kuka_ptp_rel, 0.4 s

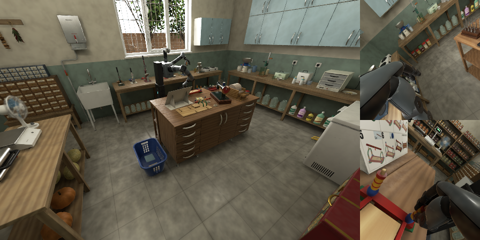R joints 7 102 -44 118 -79 90 22, 211 -367 105, -8 0 -100, -100 1 8, 5, tips 17 37 123, 25 59 125, 6 58 124, -14 43 57. L joints 59 52 -29 110 54 -99 50, 617 177 410, 0 0 -100, -100 0 0, 96, tips 17 13 122, 29 -106 123, 6 -107 125, -18 -107 121. Torso joints 704. Base. Camera -1000 -2328 895, 41 74 -53, 87 -50 -2

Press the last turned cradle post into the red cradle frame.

R: PTP_REL {A1 0.15, A2 1.39, A3 0.54, A4 1.23, A5 1.28, A6 0.23, A7 0.31}
R: GRIP(0.0)
R: SET_thumb({thumb_x -1.2, thumb_y 2.0, thumb_z -1.0})
R: SET_index({index_x 0.0, index_y 1.9, index_z 0.9})
L: PTP_REL {A1 -0.37, A2 0.31, A3 0.38, A4 0.28, A5 0.16, A6 0.09, A7 -0.10}
